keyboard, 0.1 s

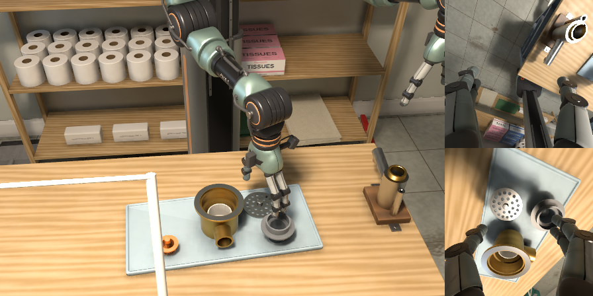R 85 762 713, 0 100 0, 54 0 -84, 108, tips 0 -63 146, 12 62 147, -12 62 147. L 481 620 903, 0 100 0, -86 0 -51, 126, tips 0 75 145, 12 -74 147, -12 -74 147. Camera 861, 0 66 75, 100 1 0

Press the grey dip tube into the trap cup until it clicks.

R> a1
